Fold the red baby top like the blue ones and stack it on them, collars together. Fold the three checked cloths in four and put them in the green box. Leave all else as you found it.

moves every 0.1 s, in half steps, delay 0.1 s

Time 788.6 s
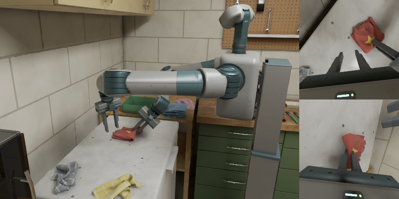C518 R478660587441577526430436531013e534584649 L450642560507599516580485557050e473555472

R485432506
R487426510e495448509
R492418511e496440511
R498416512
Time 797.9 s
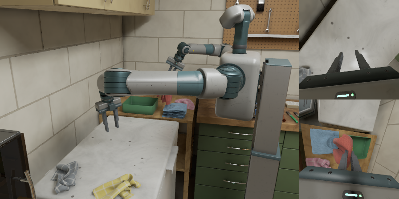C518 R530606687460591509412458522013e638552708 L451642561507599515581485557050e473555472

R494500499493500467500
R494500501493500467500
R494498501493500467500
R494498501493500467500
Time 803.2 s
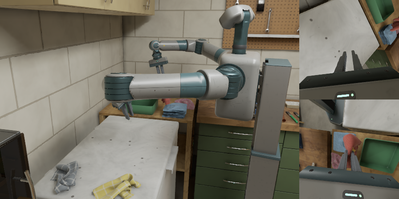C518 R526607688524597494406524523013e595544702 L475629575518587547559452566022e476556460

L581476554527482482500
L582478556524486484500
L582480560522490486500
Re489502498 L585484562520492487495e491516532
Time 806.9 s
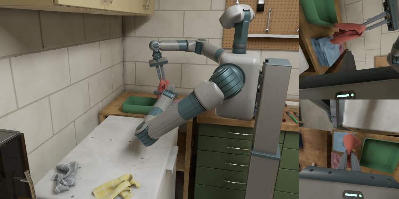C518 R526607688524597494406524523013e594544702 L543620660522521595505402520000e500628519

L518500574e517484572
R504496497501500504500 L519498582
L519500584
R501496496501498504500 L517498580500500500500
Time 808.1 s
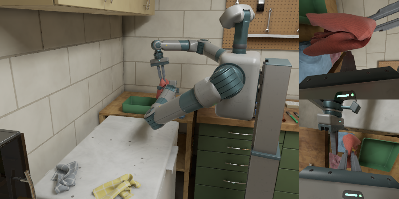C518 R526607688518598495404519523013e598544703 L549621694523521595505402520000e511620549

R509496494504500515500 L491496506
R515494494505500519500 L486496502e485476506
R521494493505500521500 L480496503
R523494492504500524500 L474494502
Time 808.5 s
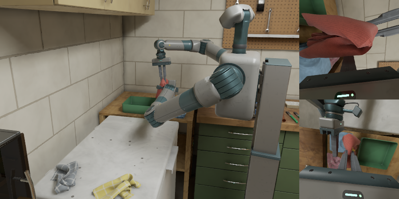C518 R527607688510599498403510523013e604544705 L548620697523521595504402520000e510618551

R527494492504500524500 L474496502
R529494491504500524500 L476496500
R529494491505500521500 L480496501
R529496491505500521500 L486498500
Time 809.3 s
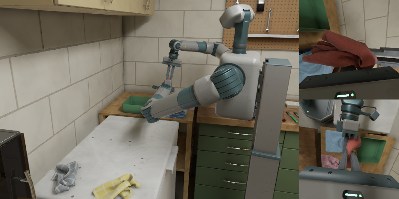C518 R535607686483599504404483523013e628549708 L541620698523521595505402520000e506612551

R537506488505498519500 L493506497
R537508488505500519500 L493506497
R535508490503500520500 L495506497
R535508490503500518500 L498506498
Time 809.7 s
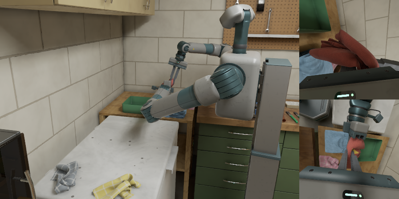C518 R541608685471596507407471522013e640553707 L540622698522521595504402520000e506612551

R533510491503500518500 L498508498
R531512491504500515500 L500508498
R531514489504500514500 L500508498
R531516489502500512500 L499508496
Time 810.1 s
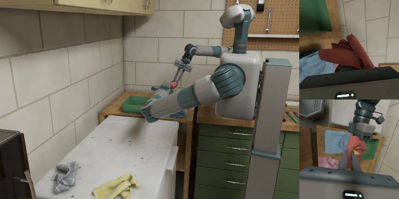C518 R547610684461592509411460521013e652556705 L539624698522521595505402520000e506612551

R529518489502500512500 L499508496
R529518491502500514500 L499510496
R527518492504500514500 L500510498
R525518492504500512500 L500508498
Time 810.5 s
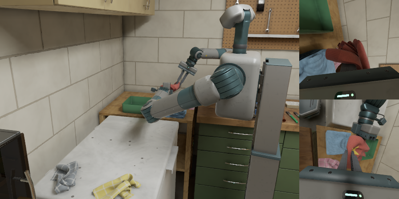C518 R551613683455589510414454521013e662559703 L539625698523521595504402520000e506613550

R519516491502500510500 L502506498
R515514492501500508500 L502504498
R509508494
hold
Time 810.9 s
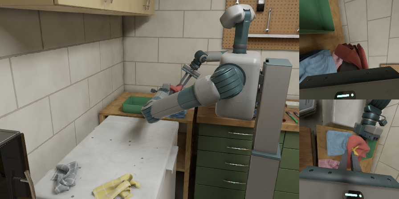C518 R555617682450586511417448520013e669561700 L539627698523521595505402520000e506613551

R504498497 L501498496
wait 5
L501496496
L501494496
hold
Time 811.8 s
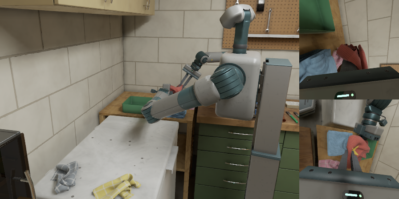C518 R555617682449585512417447520013e671561699 L539628698523521595505402520000e506613550

hold
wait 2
R503504495 L502500498
R505510495 L500502498
R511520494 L500506498
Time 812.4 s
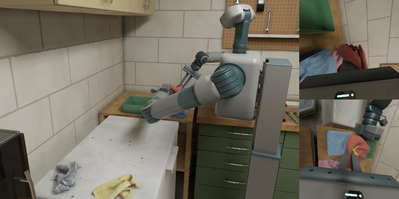C518 R555617682449585512417447520013e671561699 L538627698523521595505402520000e506613550

R513528494 L499506496
R515534494502498500500 L499508496
R515538494e511508492 L497510496
R515540494e509510494 L496512499e495486507
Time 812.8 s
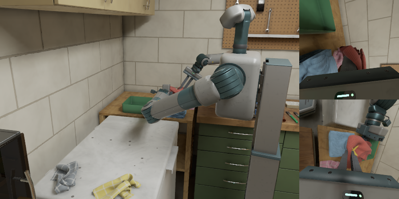C518 R557622681449585512417448520013e673561698 L538629698523521595505402520000e506613550

R515542494e507508495 L496512499
R511542494e503504495 L498512498
R509542494500500500500e500504498 L498514498
R507544495 L498514498
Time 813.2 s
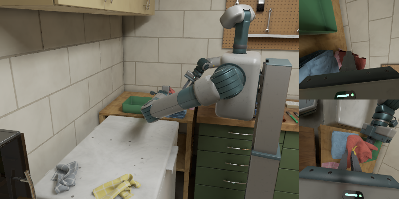C518 R559629681449585512417448519013e674563697 L537631699523521595505402520000e506612551

R507542495 L498514498
R507544495 L498512498
R506542497 L498512498
R504540497 L497512496
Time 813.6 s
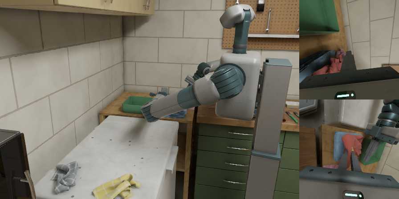C518 R560637680449585512417448519013e674563697 L536634699523521595504402520000e506612551

R504538497 L497512496
R502530498 L497508496
R502524498 L498506498
hold
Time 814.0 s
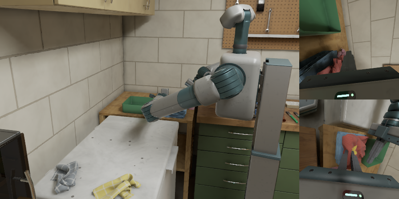C518 R561644680449585512417448519013e673563698 L536636699523521595504402520000e506612551

R502510498
hold
hold
hold
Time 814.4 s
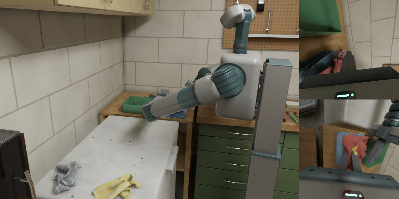C518 R561645680448585512417447519013e673563698 L536637699523521595504402520000e506612552

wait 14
R500498498500500500500
hold
hold
hold
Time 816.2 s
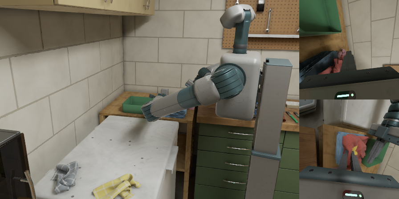C518 R561644680448585512418447519013e673563698 L536637699523521595505402520000e506612552

hold
R502498498500500500500
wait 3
R502498498
hold
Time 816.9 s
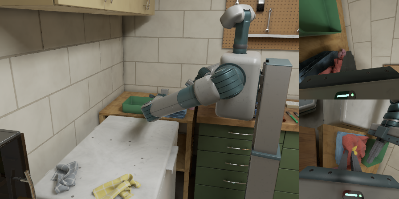C518 R561644680448584512418446519013e673563698 L536637699523521595505402520000e506612551

hold
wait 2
R500506498500500498500 L501496494
R502512500499502496500 L501494492
R502510500499502494500 L498492486
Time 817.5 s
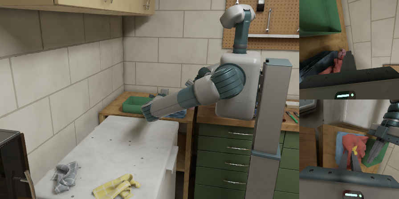C518 R561644680448585512418447519013e673563698 L536637699523521595505402520000e506612551

R502504500499502494510 L497490480
R502498498499502494500 L496488472
R500494498499500494508 L495486466
R500490498499500492500 L491482457
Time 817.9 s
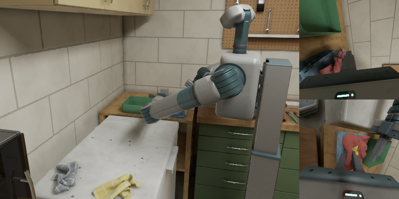C518 R561645680451586512416449520031e672563699 L535636696523521595505402520000e505613549

R500488498498500490509 L490476449
R502484498498500488500 L489474441
R503482495498500488504 L488472437500500500510e470502448
R505478495498500486500 L487472433494502501506e461488447
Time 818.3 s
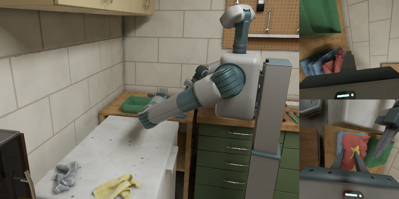C518 R561643681456589511413454521044e669563700 L533632688522521595505402520000e502616541

R507472495496500485503 L485468429488502504508e453472449
R511466494495500483500 L482468424483502505500e448458450
R513456494495500483500 L479466420481500505506e446446452
R515454494497500480500 L477466419479500505500
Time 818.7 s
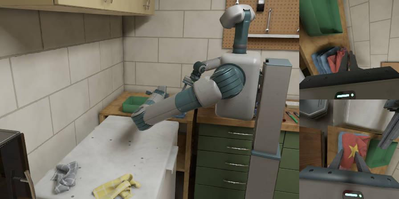C518 R562638680464593509410463522047e667562701 L530627676522528593507404527008e495614531

R513452494497500480503 L479468420477500506507
R508456497497500480500 L480472424475502506500e448420466
R502460498495500481500 L481472430473502506507e450408476
R498466500495500481500 L482474434471502507500
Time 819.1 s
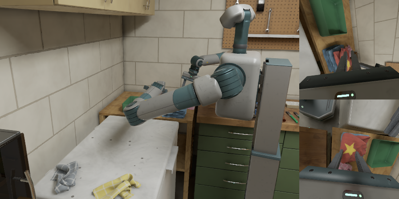C518 R564631680474596506406473522050e662561702 L526622663521541589510409540022e486605523

R496468499495500481500 L482476438469500507505
R494470499497500480500 L483480444469500507500
R492472499497500482500 L486482452473500506503
R490478500498500486500 L490486461477502506500
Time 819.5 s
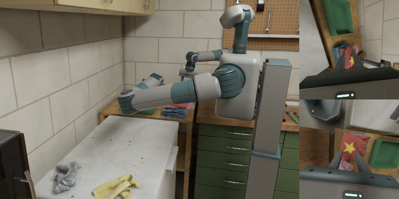C518 R563626680485599503404485523050e655559705 L522619653519556580513417555030e479590520

R492484499498500490500 L493490471483500505500
L497492480e495466505
L500496490
hold
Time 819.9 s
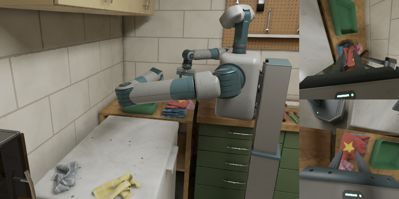C518 R562623680491600502403491523050e648557706 L521617649517564575515423562030e477581520

hold
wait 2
R503496504 L506498497503504504500
R506492509500500498497 L510498498507506507500
R509488519 L518500499512510514500
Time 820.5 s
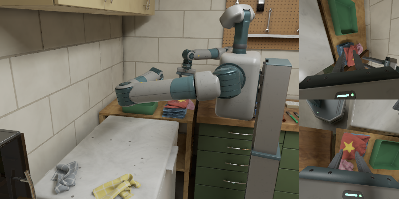C518 R562623681491600503403491523049e648557706 L521617649517564575516423562030e477580520

R512486526 L522502501515514518500
R515484534 L527504502518516524500
R518482538500502498500 L531504505520518525500
R518482540 L533506507522518527500e506528499
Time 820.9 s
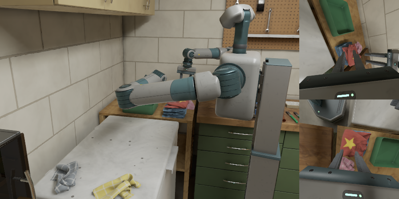C518 R564621686492600502403492523047e651557706 L525618649517559579529421553030e477583519

R518484538500502498497 L533506507524520527500
R516486538500500498500 L532506507524520527500
R516486538 L532504507522520527500
R516486536500500498500 L532504509522520527500
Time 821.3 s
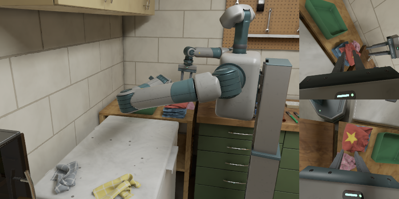C518 R567619693493600501403493524044e655557705 L530619651517551584547420538030e479588519

R514488536500500498496 L534506511522520527500
R514492534 L532506513524520527500e511528504
R514494534500500498500 L532506513524518527500
R513496532502500498500 L530506513523516529500e517542507
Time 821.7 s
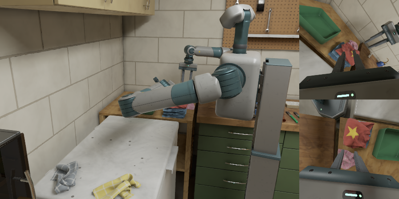C518 R569618699494600501403494524040e657558704 L535620654520542588563425521030e480593519

R513496532501500496500 L532506513523514529500e528562510
R513498532 L532504513521512531500e533574507
R513498532 L533504515521510533500e540580508
R513500532500500498500 L533506515521508533500e544580509
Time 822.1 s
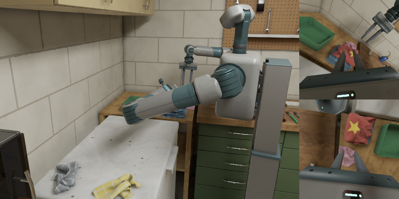C518 R571617705496600501403496524040e658558704 L541622656521534591576436506030e484602520

R511500533 L533506517523508533500e546578509
R511500531500500498500 L531506517523508533500e548574509
R509500531 L531506519523508533500e550570510
R511500529500500498500 L530508522521508533500e554570510
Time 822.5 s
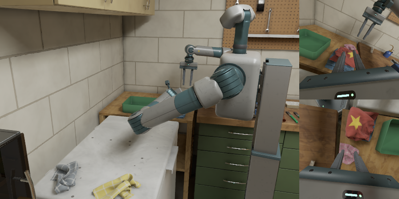C518 R573618711497600500403497524040e659558703 L546623660520526594588452495030e491615522

R511502529 L532506523521508533500e563574512
R510502527501500496500 L533506527521508533500e567576514
R508502525 L531508528523508533500e569570513
R508502523 L531508532523508533500e566560518
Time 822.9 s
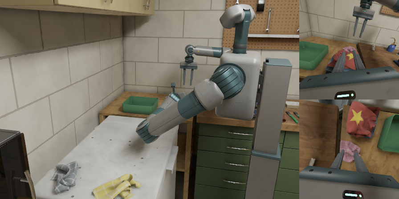C518 R574619716498600500403499524040e660558703 L551625664520519596595471485030e501627523

R507502521500500498500 L530510534523508533500e560548521
R509504519 L532510537521508533500e553538526
R509504517500500498500 L531510540519508529500e547528531
R506506515 L530512550513506520500e551522543
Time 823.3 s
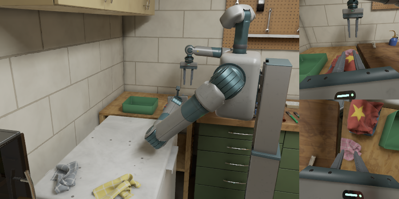C518 R576620720500600500403500524040e659559703 L556627671523510597597492478030e511636526

R506506513 L530514560508502511500e559518553
R506508509 L529514570e565514563
R507508507 L525514571e565510565
R505508503 L520512562e556506558
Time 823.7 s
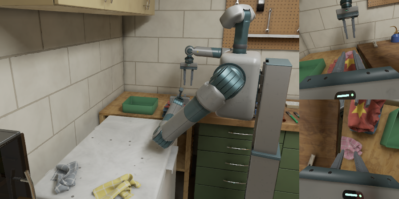C518 R576621723500600500403500524040e659559703 L561629681524507597597500476030e520640534

R504504501 L516508548e546504545
R502502500 L508502527e529502530
L506500511
L502500500
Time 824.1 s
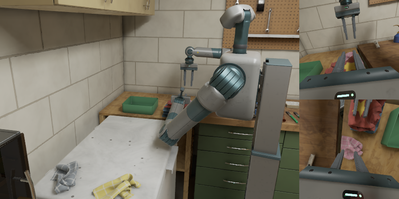C518 R577622724500600500403500524040e659559703 L563631690524507597597500476030e528641542

hold
hold
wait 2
Le489488506
Le479482507
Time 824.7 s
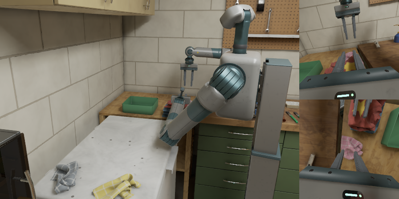C518 R577623724500600500403500524040e659559703 L563631690523507597597500476030e529641542

Le471476509
Le471474509
hold
hold
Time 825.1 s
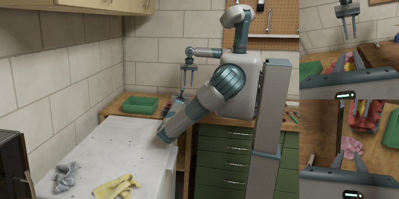C518 R577623724500600500403500524040e659559703 L564631690523507597597500477030e526638543

hold
hold
L502500500496504501500
L504504499490506504500
L504506501486508504500
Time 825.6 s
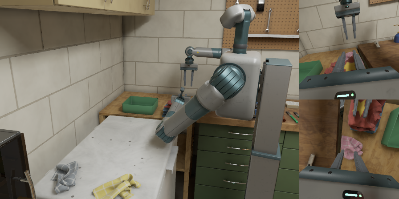C518 R577623724500600500403500524040e659559703 L564631690524508597597500476030e524637543

L504506499486510504500e459452523
L504506501486510504500
L504506501486510504500
L504506501485510504500e466446526
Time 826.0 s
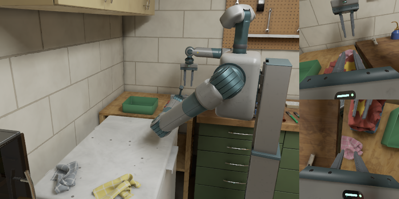C518 R577623724500600500403500524040e659559703 L564633690528515595596500471030e517630546

L504506499486508504500
L504504497490506504500
hold
L502498498
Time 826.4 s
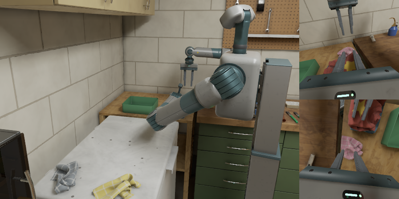C518 R577623724500600500403500524040e659559703 L565634691532523592594500467030e513623549

hold
hold
hold
L501500496
L501506496
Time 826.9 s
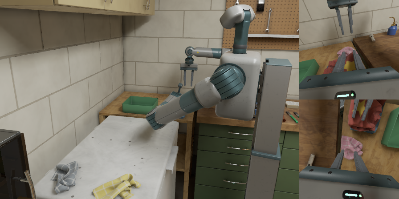C518 R577623724500600500403500524040e659559703 L565634691533524591594500466030e512621550

L501510496
L502512498
L502512498
L502512498
